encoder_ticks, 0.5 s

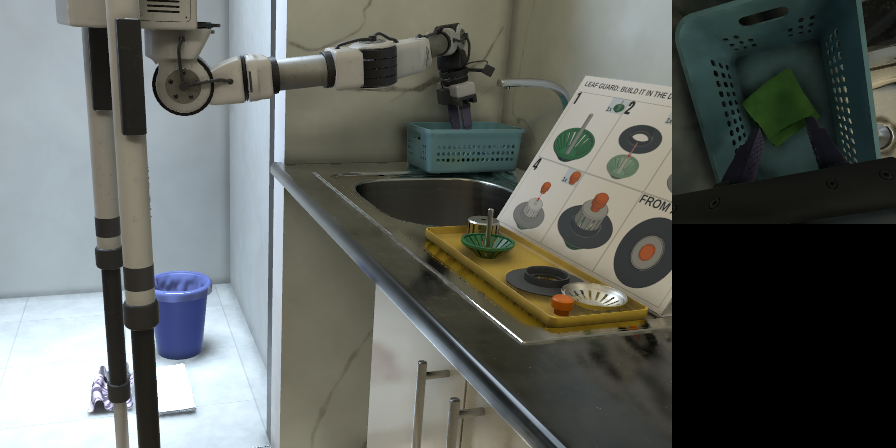R joints 16 96 -85 53 81 -88 46, 951 114 950, 24 -5 -97, -16 -99 1, 50. Torso joints 599. Base. Camera -88 -1278 1196, 43 86 -28, 90 -44 4
2229,3139,1082,2651,2971,1042,2571,50,599,0,0,2048

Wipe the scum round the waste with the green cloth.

2207,3089,1072,2615,2936,1086,2559,50,599,0,0,2048
